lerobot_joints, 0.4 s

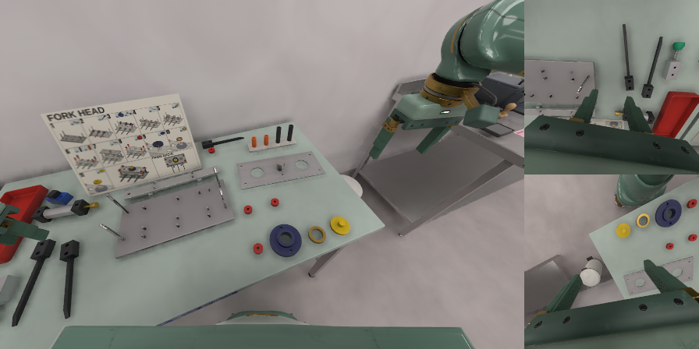R joints 119 61 -102 107 143 -117 77, 439 -314 293, 0 0 -100, -14 99 0, 110. L joints -35 61 57 128 128 -136 73, 273 498 195, 12 2 -99, -17 99 0, 48. Torso joints 372. Base. Head 0 49. Camera 132 0 556, 66 0 -75, 0 -100 0
{"right_j1.pos": 119.5, "right_j2.pos": 60.7, "right_j3.pos": -102.3, "right_j4.pos": 107.2, "right_j5.pos": 142.6, "right_j6.pos": -116.7, "right_j7.pos": 76.6, "right_grip.pos": 100, "left_j1.pos": -34.6, "left_j2.pos": 60.7, "left_j3.pos": 57.4, "left_j4.pos": 127.6, "left_j5.pos": 128.0, "left_j6.pos": -136.1, "left_j7.pos": 72.9, "left_grip.pos": 44, "t1.pos": 372.3, "forward.pos": 0.0, "left.pos": 0.0, "turn_left.pos": 0.0, "pan.pos": 0.1, "tilt.pos": 48.8}

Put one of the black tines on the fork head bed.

{"right_j1.pos": 119.3, "right_j2.pos": 60.6, "right_j3.pos": -102.3, "right_j4.pos": 107.2, "right_j5.pos": 142.5, "right_j6.pos": -116.5, "right_j7.pos": 76.5, "right_grip.pos": 100, "left_j1.pos": -20.1, "left_j2.pos": 47.8, "left_j3.pos": 49.5, "left_j4.pos": 114.3, "left_j5.pos": 106.2, "left_j6.pos": -133.4, "left_j7.pos": 54.3, "left_grip.pos": 44, "t1.pos": 373.1, "forward.pos": 0.0, "left.pos": 0.0, "turn_left.pos": 0.0, "pan.pos": 0.2, "tilt.pos": 48.8}
